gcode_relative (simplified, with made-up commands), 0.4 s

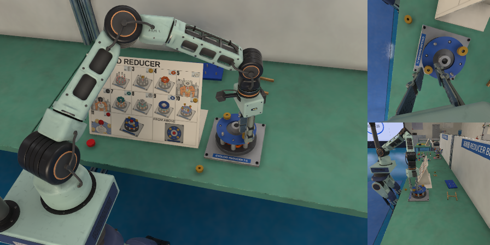R 405 -425 106, 0 0 -100, 87 49 0, 35. Base. Camera -388 -499 1024, 64 23 -74, 25 -96 -8

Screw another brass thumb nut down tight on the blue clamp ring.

G91 G1 X50.9 Y28.3 Z42.8 A0.8 B-0.1 C13.4 S35.0
